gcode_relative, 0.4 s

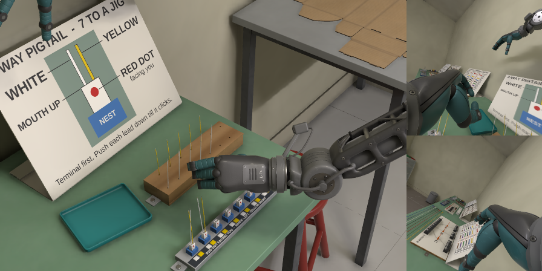R 517 -79 404, 40 7 -91, 90 15 41, 96, tips 15 -12 123, 21 106 124, 4 106 125, -13 107 122. L 320 141 153, 27 -85 -46, -88 -2 -48, 6, tips 18 -32 106, 18 -62 108, 6 -44 74, -10 -40 65. Base. Camera 830 818 941, -47 -61 -64, -79 62 -1

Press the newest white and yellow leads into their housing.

T2 G91 G1 X7.4 Y-31.4 Z-36.9 A22.2 B-5.1 C-12.6 S6.1
